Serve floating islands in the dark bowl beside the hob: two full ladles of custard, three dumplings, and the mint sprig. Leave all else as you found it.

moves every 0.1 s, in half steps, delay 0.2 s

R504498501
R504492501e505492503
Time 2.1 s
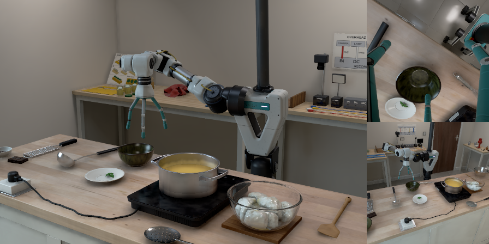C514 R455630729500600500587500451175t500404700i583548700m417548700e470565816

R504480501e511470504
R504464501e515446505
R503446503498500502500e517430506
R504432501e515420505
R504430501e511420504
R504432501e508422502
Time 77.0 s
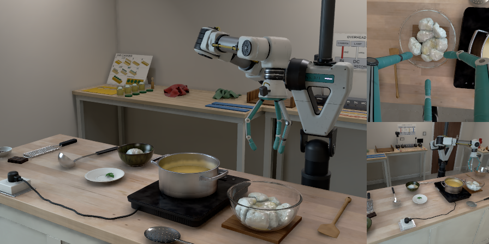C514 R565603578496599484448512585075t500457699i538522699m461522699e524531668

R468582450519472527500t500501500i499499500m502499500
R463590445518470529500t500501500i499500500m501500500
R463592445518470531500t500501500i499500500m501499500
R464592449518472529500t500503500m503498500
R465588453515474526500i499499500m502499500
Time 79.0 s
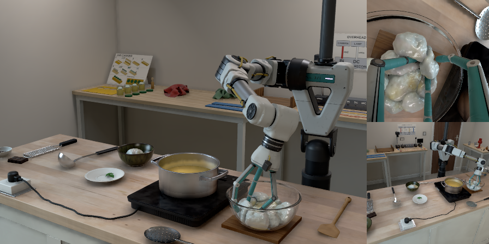C514 R547646562468595498426476563046t500469700i524513699m474515699e542554645

Rt500510500i492496501m508496501
Rt500502499i499499500m502499500
Rt500503499i499499499m503499499
Rt500503499i498499499m503498499
hold
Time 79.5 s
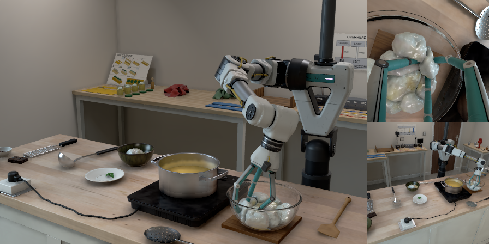C514 R547646562468595498426476563035t500474699i519511699m478512700e542554645

hold
hold
hold
R502496502
R504494501
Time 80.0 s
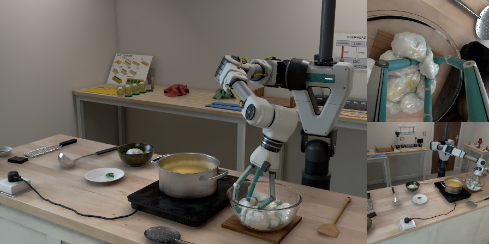C514 R546646562468595498426476563030t500478699i517510699m481511699e542554645

R504486501
R506478501m501500500
R508466502
R508458502e504480501
R505446503501500496500e498474508
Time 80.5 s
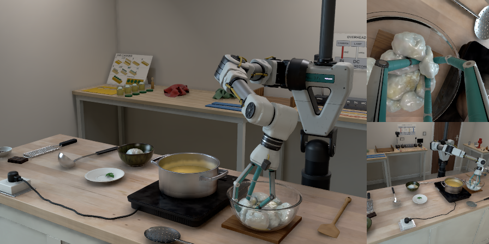C514 R546644562468595499426476563030t500478699i518510699m481511699e542554645

R501438506502500492500e494470511
R494424511501500486500
R489414514501500484500
R486406515500500482500
R484406515500500480500
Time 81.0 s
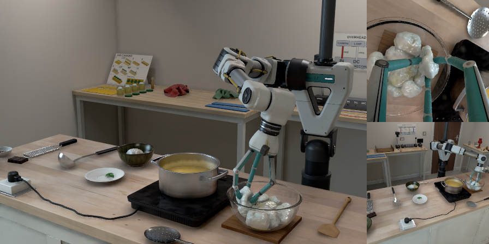C514 R546633563473596499425479563030t500478699i518510699m481511699e541548647

R486414515502500482500
R487426513502500484500
R494446511501500488500
R497464505
hold
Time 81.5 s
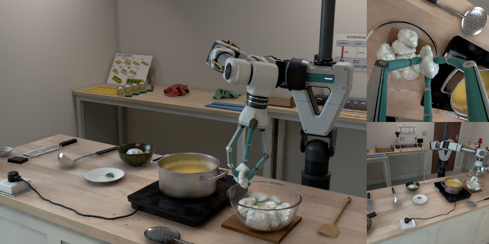C514 R544617565485599499423489562030t500478699i518510699m481511699e535542653

hold
R504496501
hold
hold
R501496506
